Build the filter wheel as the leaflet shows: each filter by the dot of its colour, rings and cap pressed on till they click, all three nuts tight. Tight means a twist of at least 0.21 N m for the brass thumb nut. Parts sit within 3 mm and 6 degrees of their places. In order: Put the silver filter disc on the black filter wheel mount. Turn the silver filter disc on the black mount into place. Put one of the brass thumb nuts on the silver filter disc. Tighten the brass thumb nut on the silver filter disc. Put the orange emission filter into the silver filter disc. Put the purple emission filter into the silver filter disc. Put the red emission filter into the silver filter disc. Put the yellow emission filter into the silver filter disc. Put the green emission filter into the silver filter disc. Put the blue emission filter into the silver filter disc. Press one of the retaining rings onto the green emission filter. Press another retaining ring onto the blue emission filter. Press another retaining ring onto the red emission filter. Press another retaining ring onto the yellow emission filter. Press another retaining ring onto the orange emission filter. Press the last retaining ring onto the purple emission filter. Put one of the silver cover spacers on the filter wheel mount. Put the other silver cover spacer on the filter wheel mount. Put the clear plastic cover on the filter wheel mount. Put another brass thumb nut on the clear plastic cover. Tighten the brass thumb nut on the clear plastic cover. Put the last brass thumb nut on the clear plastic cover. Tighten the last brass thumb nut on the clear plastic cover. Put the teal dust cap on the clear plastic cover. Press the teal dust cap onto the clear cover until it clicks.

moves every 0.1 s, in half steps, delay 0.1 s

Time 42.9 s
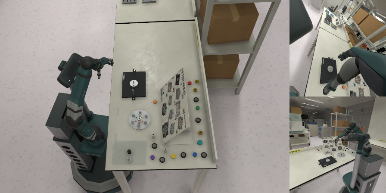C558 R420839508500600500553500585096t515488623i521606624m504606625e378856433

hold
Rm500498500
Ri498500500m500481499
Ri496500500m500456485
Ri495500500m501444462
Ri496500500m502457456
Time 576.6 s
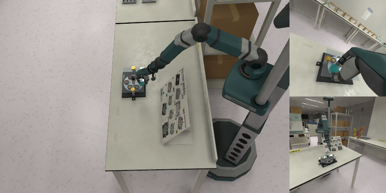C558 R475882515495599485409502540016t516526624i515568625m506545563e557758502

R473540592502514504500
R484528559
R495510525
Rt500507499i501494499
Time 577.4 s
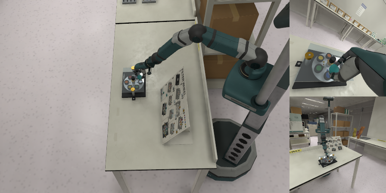C558 R470889531493599486412500548017t515525625i516569626m506544565e555769511

hold
hold
R502508504500502500500
R504516507
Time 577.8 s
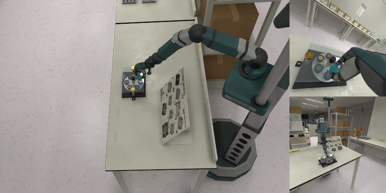C558 R470889531492599486412500548017t515525625i515569625m506544567e555770511

R503516505
R501512502
R502508499
R501506497
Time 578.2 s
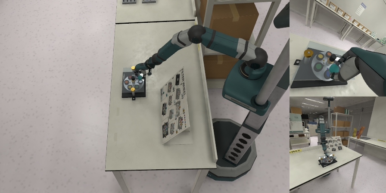C558 R471892531492599486412500548017t515525625i515569625m506544567e555771512

R502504499
R503504501
R502502504
R500502504
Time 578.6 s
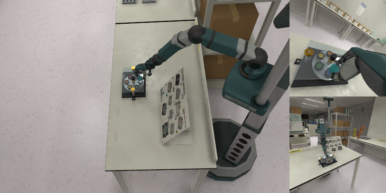C558 R471893531492599486412500548017t515525625i515569625m506544567e554772512

R496502502
R497502499
R499504498
R502506499
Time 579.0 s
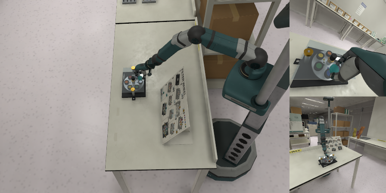C558 R471893532493599486412500548017t515525625i515569625m506544567e554773512

R500506500
R500504500
hold
hold
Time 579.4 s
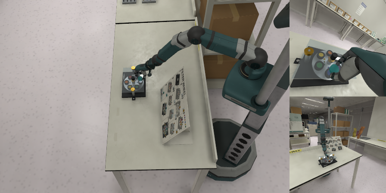C558 R471894531492599486412500548017t515525625i515569625m506544567e554774512

Rt500504499i501497499m500500501
Rt500501500i500499500
Rt500499500i500501500m500500499
Rt500497500i500503500m500500499
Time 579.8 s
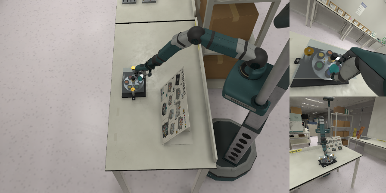C558 R471894531492599486412500548017t515525625i515569625m506544567e554774512

Rt500495500i500505500
hold
Rt500496500i500502500m500500503
Rm500499505
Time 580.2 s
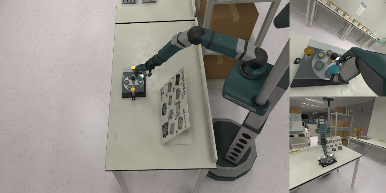C558 R471894531492599486412500548024t515520625i515574625m506544566e554774512

Rm500500506
Rt500500499m500500505
hold
hold
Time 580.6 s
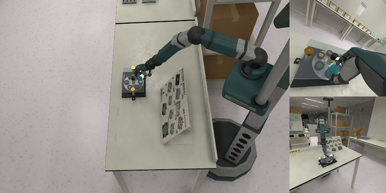C558 R471894531492599486412500548025t515519624i515574625m506544573e554774512

hold
R500494500
R500486500
R500482500
R496484502
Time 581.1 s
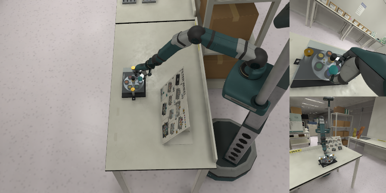C558 R471892531492599486412500548025t515519624i515574625m506544574e555772512

R476490511
R458496518500502500500
R467504515
R488506507
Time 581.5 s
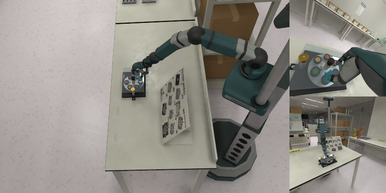C558 R465891534492599486413500549025t515519624i515574625m506544574e554774512

R498506501
R500508500
R500510500
R500510500
